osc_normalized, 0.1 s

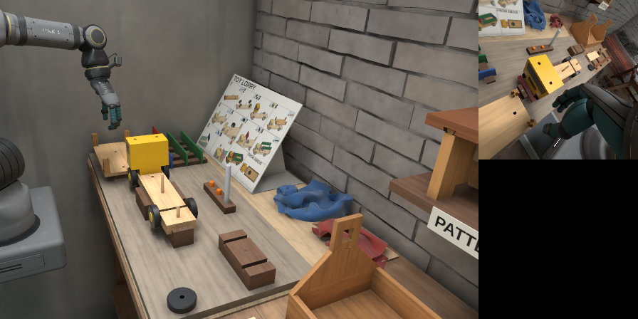R 339 153 209, -6 30 -95, 22 -93 -31, 32, tips 13 17 105, 20 62 106, 5 62 105. Camera 147 -914 576, 45 79 -41, 88 -47 6

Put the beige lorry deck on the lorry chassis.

[-0.013, 0.008, -0.058, 0.012, 0.002, -0.116, 0.20, 0.000, 0.000, 0.000, 0.000, 0.000, 0.000, 0.000, 0.000, 0.000]
